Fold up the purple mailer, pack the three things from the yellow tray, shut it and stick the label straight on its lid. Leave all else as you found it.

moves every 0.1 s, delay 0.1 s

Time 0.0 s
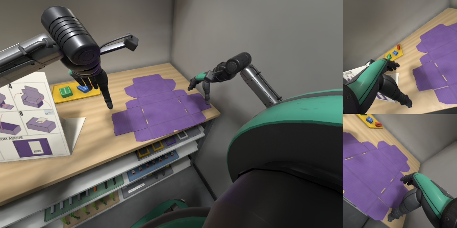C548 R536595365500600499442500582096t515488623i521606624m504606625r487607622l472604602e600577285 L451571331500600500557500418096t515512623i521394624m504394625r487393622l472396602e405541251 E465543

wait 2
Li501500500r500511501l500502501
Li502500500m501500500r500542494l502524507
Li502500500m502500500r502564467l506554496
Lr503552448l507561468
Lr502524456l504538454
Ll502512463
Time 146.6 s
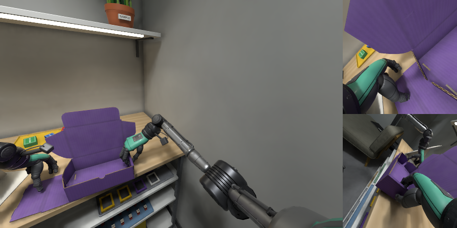C525 R461613361480598499414482452007t515540623i523562625m506563624r490543557l479542552e540579311 L387618338509599489530486406073t515497625i524409626m507409625r490460566l479461559e395572236 E474517

hold
L500499499
hold
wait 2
L498503499
L497506499
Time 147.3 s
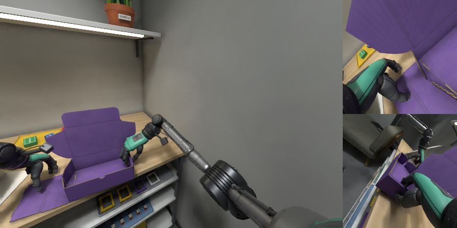C525 R461613361480598499414482452007t515540623i523562625m506563624r490543557l479542552e540579311 L387618338509599489530486406073t515497625i524409626m507409625r490460566l479461559e394572235 E474517

L497505498
L499502498
L501502495
L503502493
L504502492499500500500
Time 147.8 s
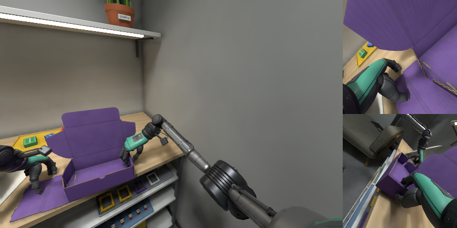C525 R461613361480598499414482452007t515540623i523562625m506563624r490543557l479542552e540579311 L386620337509599489530487405073t515497625i524409626m507408625r490460566l479461559e394573234 E474517

L504502491m499501501e495499492
L505502491
L505502490m499502501
L506503489m500503500
L506503487
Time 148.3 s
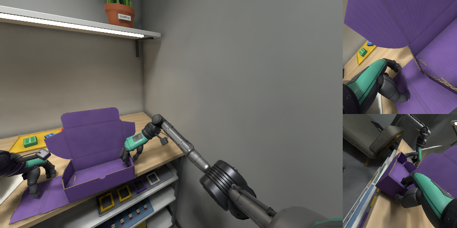C525 R461613361480598499414482452007t515540623i523562625m506563624r490543557l479542552e540579311 L388619332509599490530487405074t515497625i524409626m506408625r490460566l479461559e392573230 E474517

L506503486
Ri500498500 L507503487i500501500
Ri500499500 L505502492
Li500502500
Rt501504499
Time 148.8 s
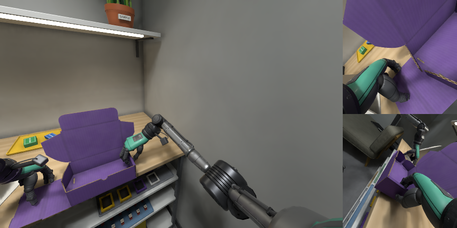C525 R461613361480598499414482452007t515540623i523561625m506563624r490543557l479542552e540579311 L391619327509599490530487406073t515497625i523408625m506410625r490460566l479461559e390574224 E474517

Lm501501501
L501503498i500503500
L502503496
L504503494
L505503494m500501500
Ri500498499 L504503494i501501500
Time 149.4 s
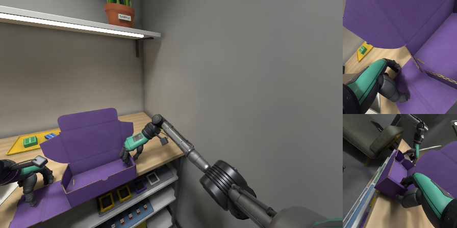C525 R461613361480598499414482452007t515540623i523561625m506563625r490543557l479542552e540579311 L392619326509599490530488406072t515497625i523410625m507409626r490460566l479461559e389574223 E474517

L503503494i501500500
L503503495
Rt502504499i500499500
Lm500502500
hold
hold
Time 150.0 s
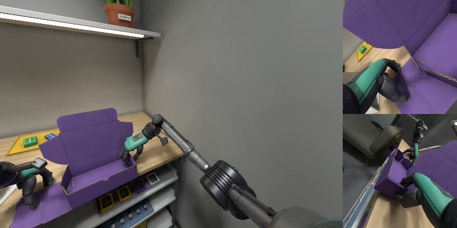C525 R461613361480598499414482452007t515540623i524561625m506563625r490543557l479542552e540579311 L392619325509599490530488406073t515497625i524410625m506409625r490460566l479461559e389574221 E474517

R498499500500495500500t501502500m500499500 L500498500t500506500i501494500m500495500
R497498499500490500500t499500500i500500499m500499500 L499493501t500511500i501487500m500488500
R497494499500490498500t500499500i500501500m500501500 L499488502t501512499i500485499m500486500
R498490500502493497500t500498500i500502500m500502500 L500486500i499493499m500491500
R498482499503497496500t500498500i500502500m500503500 L501485498m500497500
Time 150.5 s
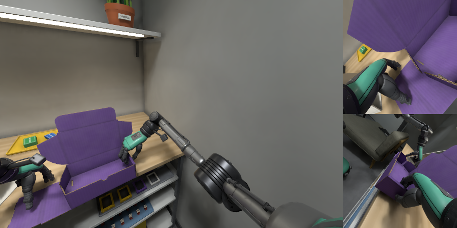C525 R460611360481598497420483442010t515538624i524562625m506563625r490543557l479542552e535575312 L392616325509599489530486406096t515508624i524395625m507397625r490460566l479461559e389573222 E474517

R499475498504500494500t500497500i500503500m500504500 L501486497t500501500
R499474499504501494500t500488500i500509500m500509500r500500502l500499502 L502490498502498500500
R499479499504501494500t500482500i500514500m500514500r500500504l500500503 L503495497504496501500
R496487497504500496500t500478500i500517500m500517500r500498506l500498505 L505499496506493501500
R492493496504500499500t500479500i500518500m500518500r500499504l500500503 L506500495508491501500
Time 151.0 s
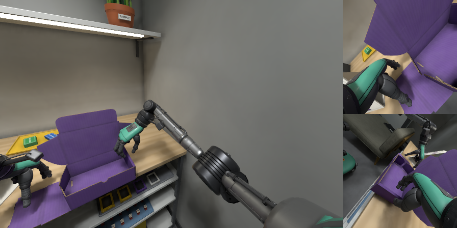C525 R459600360491600505420496441036t515524624i524574625m506576625r490543560l478541554e534570314 L393611324509599493534491407096t515510624i524396625m507396625r490460566l479461559e388572221 E474517

R488497494503500500500t500480500i500518500m500518500l500500502 L508501494508490501500
R484498492503500500500t500484500i500514500m500515500r500500502l500500502 L509501494508490501500
R482499490503501499500m500507500r500500502 L512502495508490502500
R483500489503501500500t500495500m500501500 L513502494508490502500e500503489
R484505489503500501500m500498500r500499501 L514503493508490501500
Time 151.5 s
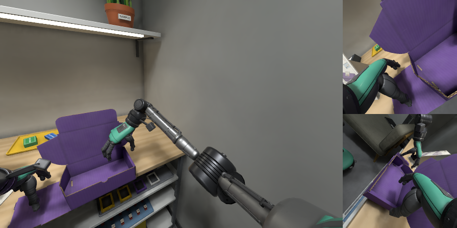C525 R451599356493599511419500441083t515499624i524596625m506598625r490541564l478540558e531570314 L398612322506599510551506414096t515510624i524396625m507396625r490460566l479461559e387575213 E474517

R484511488503499502500r500499501l501499501 L514504494508491501500
R484519488503500503500 L509503496505495501500
R486525489503500503500r500500501
R491526493
R496525496502500501500
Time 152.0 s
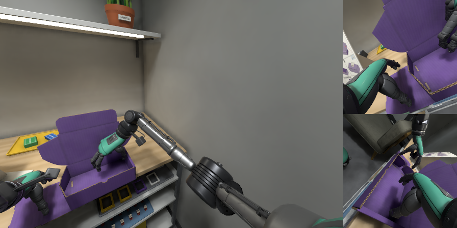C525 R443608351489598516419500441083t515498624i524596625m506596625r490540566l479539559e530576310 L403613320503598520560514421096t515510624i524396625m507396625r490460566l479461559e388577210 E474517

R500524499
R501521500
R501517500e502504499
R501515500e502503500
R501511500
